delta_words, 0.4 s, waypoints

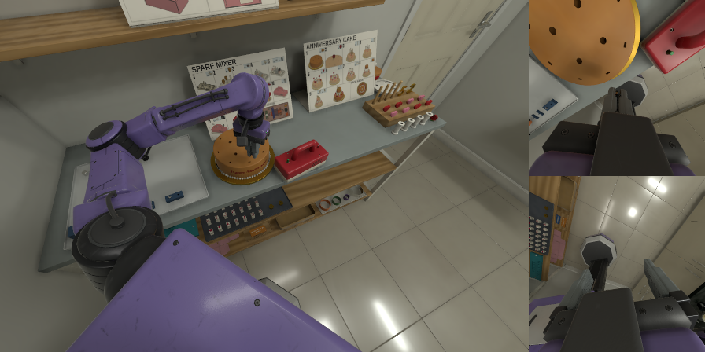R 423 249 13, 0 100 0, 86 0 -52, 94. L -37 465 418, -1 100 -1, 92 0 -38, 8. Base. Head 31 55. Camera 624, 0 82 57, 100 0 0

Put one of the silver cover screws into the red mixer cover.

R right 0 tipaway 0 L right 160 away 45 ccw 25 close 8 B500500500 E499500
